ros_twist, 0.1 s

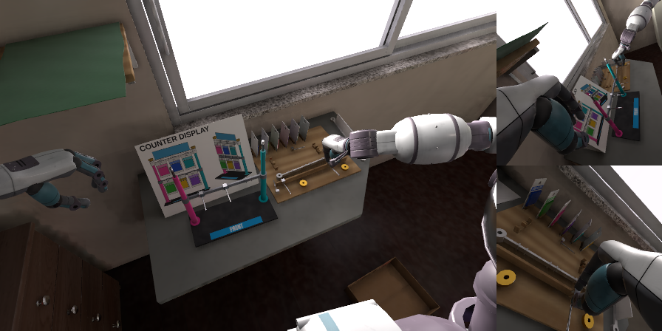R 719 -145 80, 6 -12 -99, 99 12 5, 0, tips 21 42 154, 24 70 156, 9 55 80. L 508 583 419, 15 -14 -98, -69 70 -20, 24, tips 21 -35 153, 30 -80 155, 6 -80 155. Base. Camera 132 279 865, 63 -9 -77, -21 -98 -5

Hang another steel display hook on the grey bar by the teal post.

right_twist: {linear: {x: -0.148, y: 0.161, z: 0.077}, angular: {x: 0.00, y: 0.00, z: 0.00}}
right_gripper: {position: 0.000}
right_thumb: {thumb_x: 0.000, thumb_y: 0.000, thumb_z: 0.000}
right_index: {index_x: 0.000, index_y: 0.000, index_z: 0.000}
right_middle: {middle_x: 0.000, middle_y: 0.000, middle_z: 0.000}
left_twist: {linear: {x: 0.000, y: 0.000, z: 0.000}, angular: {x: 0.00, y: 0.00, z: 0.00}}
left_gripper: {position: 0.025}
left_thumb: {thumb_x: 0.000, thumb_y: 0.000, thumb_z: 0.000}
left_index: {index_x: 0.000, index_y: 0.000, index_z: 0.000}
left_middle: {middle_x: 0.000, middle_y: 0.000, middle_z: 0.000}
cmd_vel: {linear: {x: 0.000, y: 0.000}, angular: {z: 0.00}}
